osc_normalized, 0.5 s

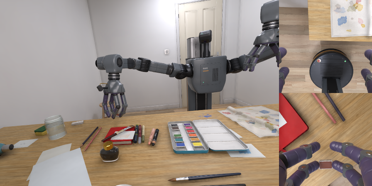R 621 -718 54, 13 -11 -98, -61 -79 1, 17, tips 22 -19 175, 22 18 175, -22 22 176, -22 -23 176. L 527 91 207, 0 0 -100, 0 -100 0, 151, tips 22 88 176, 22 -88 176, -22 -88 176, -22 88 176. Camera 1244 -528 298, -97 -7 -22, -5 99 -11

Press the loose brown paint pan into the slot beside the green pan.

[0.335, 0.577, 0.167, -0.105, 0.038, 0.305, 0.77, 0.000, 0.000, 0.000, 0.000, 0.000, 0.000, 0.000, 0.000, 0.000, 0.000, 0.000, 0.000, 0.000, 0.000, 0.000, 0.000, 0.000, 0.000, -1.00, 0.000, 0.000, 0.000, 0.000, 0.000, 0.000, 0.000, 0.000, 0.000, 0.000, 0.000, 0.000]
